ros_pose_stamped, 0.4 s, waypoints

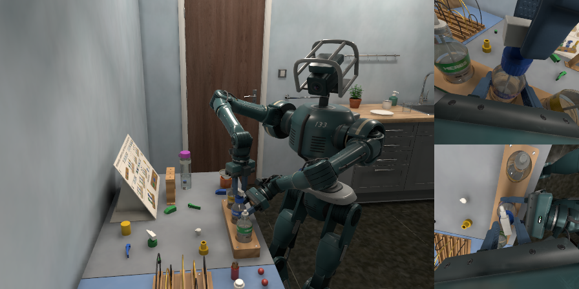R 438 -56 179, 1 0 -100, -100 6 -1, 32. L 444 -57 77, 84 -25 -48, -28 -96 0, 56. Base. Camera 1177 764 753, -57 -75 -33, -80 61 1
right_pose: {position: {x: 0.4385, y: -0.0557, z: 0.1786}, orientation: {x: -0.687, y: 0.727, z: -0.004, w: 0.003}}
right_gripper: {position: 0.0315}
left_pose: {position: {x: 0.4436, y: -0.0569, z: 0.0771}, orientation: {x: 0.850, y: -0.122, z: 0.507, w: 0.073}}
left_gripper: {position: 0.0563}
base: {forward: 0.0000, left: 0.0000, turn_left: 0.000}

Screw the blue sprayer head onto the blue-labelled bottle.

right_pose: {position: {x: 0.4388, y: -0.0558, z: 0.1990}, orientation: {x: -0.727, y: 0.687, z: -0.002, w: 0.004}}
left_pose: {position: {x: 0.4438, y: -0.0572, z: 0.0761}, orientation: {x: 0.850, y: -0.122, z: 0.506, w: 0.074}}
left_gripper: {position: 0.0473}
base: {forward: 0.0000, left: -0.0001, turn_left: 0.000}
